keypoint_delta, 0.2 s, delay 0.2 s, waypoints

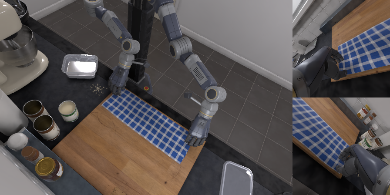R -37 808 559, 0 100 0, -44 0 -90, 24, tips 16 28 124, 21 67 125, 4 68 125, -12 62 122, -28 64 110. L 296 797 319, -1 100 -3, 39 3 92, 35, tips 15 -21 124, 21 -71 126, 4 -72 125, -13 -72 122, -28 -75 109. Camera 1754, 10 83 54, 99 -12 0

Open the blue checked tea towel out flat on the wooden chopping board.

R499501500501500504498500496t499499500i500500500m500500500r500501500l500500500 L500514501498500493502500504t500498500i500500500m500501500r500502500l500502500
